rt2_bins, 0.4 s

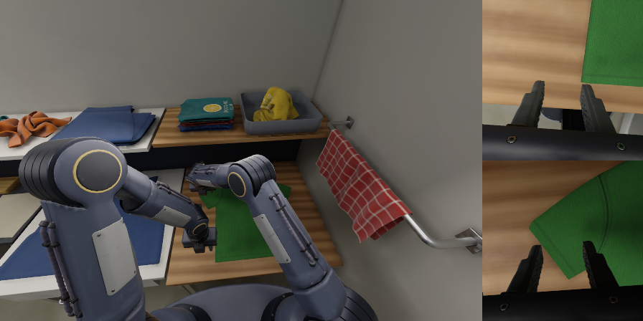R 587 124 851, 36 0 -93, 0 -100 0, 44. L 314 113 857, 0 1 -100, 0 -100 -1, 39. Base. Head -5 43. Camera 55 -6 1552, 72 -6 -69, -8 -100 0

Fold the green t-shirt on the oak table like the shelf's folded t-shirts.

0 139 148 95 128 125 128 154 127 100 90 127 128 128 171 128 128 128 128 128
